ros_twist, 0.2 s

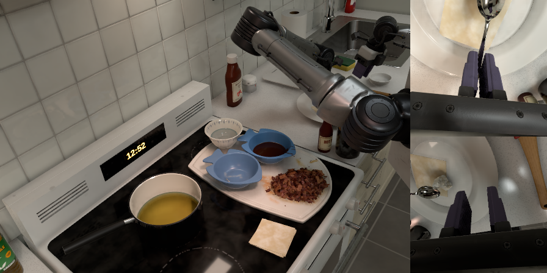R 591 -11 1025, 11 29 -95, 49 -85 -20, 25. L 504 160 990, 8 -18 -98, -92 -39 0, 7. Base. Camera -595 606 1677, 81 -1 -58, -9 -99 -10

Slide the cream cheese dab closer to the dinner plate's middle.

right_twist: {linear: {x: 0.000, y: 0.000, z: 0.000}, angular: {x: 0.00, y: 0.00, z: 0.00}}
right_gripper: {position: 0.025}
left_twist: {linear: {x: -0.001, y: 0.003, z: 0.015}, angular: {x: 0.00, y: 0.00, z: 0.00}}
left_gripper: {position: 0.000}
cmd_vel: {linear: {x: 0.000, y: 0.000}, angular: {z: 0.00}}
